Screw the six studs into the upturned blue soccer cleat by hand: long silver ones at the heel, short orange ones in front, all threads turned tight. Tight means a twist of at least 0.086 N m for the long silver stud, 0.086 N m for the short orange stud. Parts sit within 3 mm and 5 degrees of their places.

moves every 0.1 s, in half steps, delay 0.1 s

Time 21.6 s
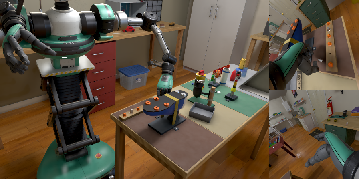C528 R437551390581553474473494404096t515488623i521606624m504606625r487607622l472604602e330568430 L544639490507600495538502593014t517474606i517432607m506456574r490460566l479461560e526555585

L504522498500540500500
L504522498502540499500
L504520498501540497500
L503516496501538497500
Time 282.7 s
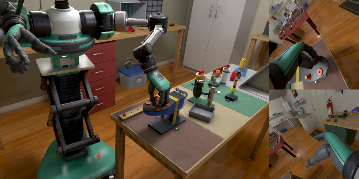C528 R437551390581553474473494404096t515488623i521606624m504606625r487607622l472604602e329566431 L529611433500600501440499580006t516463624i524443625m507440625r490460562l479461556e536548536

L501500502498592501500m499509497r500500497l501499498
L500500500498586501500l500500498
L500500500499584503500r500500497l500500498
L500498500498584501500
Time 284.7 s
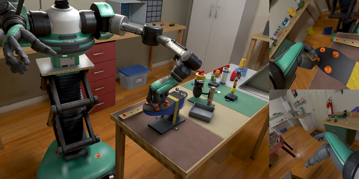C528 R437551389581553474473494404096t515488623i521606624m504606625r487607622l472604602e329567431 L530610433499600500598501521010t516467624i523443624m506441625r490458556l478458551e528557513

L501500502502418499500t500504499i500495500m500495500r500500501l500500501
L501500502500402500500i500495501r500502503l500502504e535488599
L499498503500396500500t499503501i500495501r500502506l500501503
L498498501500396500500r500501504l501502505
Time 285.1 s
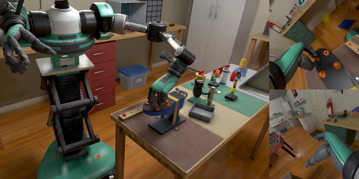C528 R437551389581553474473494404096t515488623i521606624m504606625r487607622l472604602e329567431 L530611433500600501575499566017t516470624i523439625m506437625r490458557l478459552e534557527

L498500501499404498500m500499500r500500503l500500503
L497500499497410499500r500500502l500500503
L497500499498414501500r500500502l500500502
L497500499500414500500r500500502
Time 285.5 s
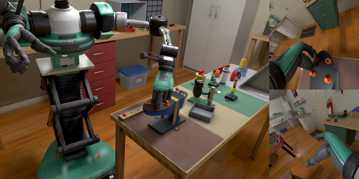C528 R437551390581553474473494404096t515488623i521606624m504606625r487607622l472604602e329566431 L530610433500600501515499599020t515471625i523436625m506436625r490460562l478460557e536552540

L499500498500418500500r500500502
L501500497499444498500r500500502l500500501
L501498497500476500500r500500502
hold
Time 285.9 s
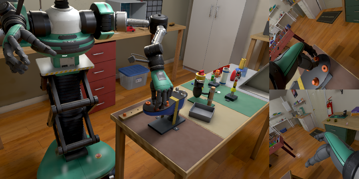C528 R437551390581553474473494404096t515488623i521606624m504606625r487607622l472604602e329567431 L529611433500600500463500593020t515471625i523436625m506435625r490460564l478460558e536551539

Ll501501501
hold
hold
L501500502500512500500t500494499i500505500m500504500
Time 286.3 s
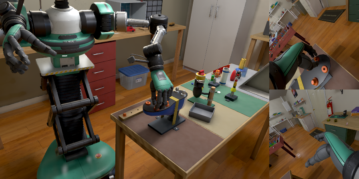C528 R437551390581553474473494404096t515488623i521606624m504606625r487607622l472604602e329566431 L529610433499600500461500592020t515471625i523436625m506435625r490460566l479461560e536551539

L501500502500522500500
L501500502500530500500t500494500i500505500m500504500
L500500500500534500500t500496500i500504500m500504500
L500500500498534501500i500503500m500504500
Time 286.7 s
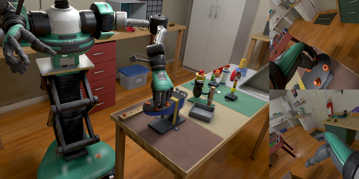C528 R437551390581553474473494404096t515488623i521606624m504606625r487607622l472604602e329567431 L529610433500600500477499597011t515466624i524441625m506439625r490460566l479461560e536551540

L501500502500536500500t500495498i500503499m500502499
L501500502500550500500t501485494i499507497m500506497r500500498l500500498
L501500502500566500500t501483493m500507496r500500497
L500500500498572501500t501483493i498507497m500508496l501500497
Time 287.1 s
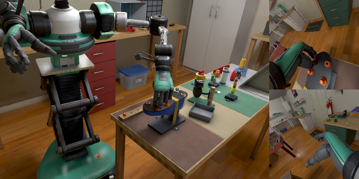C528 R437551390581553474473494404096t515488623i521606624m504606625r487607622l472604602e329566431 L530611433500600501508499600006t516463624i524444625m506440625r490460565l479461559e536552540

L500500500498572501500t501481492i498508497m499510495r500500497
L500500500498570501500t501478491i498510496m499511495r500500497l501499497
L497498499500572500500t500478490i498511495m499512494
L497498499500576500500t498485494i499507497m500508496r500500497l500500498e486508436
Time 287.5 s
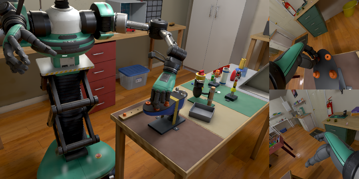C528 R437551390581553474473494404096t515488623i521606624m504606625r487607622l472604602e329566431 L530611433499600500556500583004t518461623i524444625m505442624r491460561l479460555e536556535

L497498499500580500500t497484493i498508497l500500498
L497498499499578498500t496481492i498509497m501509496r499500497l500500498
L497498499499574498500t496478490i498511495m501510495l500499498
L498498501500566500500r499499498
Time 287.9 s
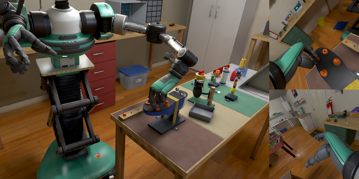C528 R437551390581553474473494404096t515488623i521606624m504606625r487607622l472604602e329567431 L530611433499600500593501536003t520461623i523444625m506443624r490460558l479460553e530558517

L498500501500556500500t494479490m500509495l500499499
L498500501502534499500i498509497l500499499
L498500501501514497500
Lt491479491i498507498r500498499
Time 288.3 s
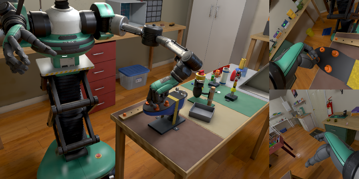C528 R437551389581553474473494404096t515488623i521606624m504606625r487607622l472604602e329567431 L530611433498600500599502510001t522460623i524446624m506443624r490459557l478459551e525559508

hold
Lt493485494i498505498m500507497r500499500
L500498500t497495498i500502499m500502499r500501500
L500496500t500500499i501500500m500499500
L500488500t500501500i500499500r500501500
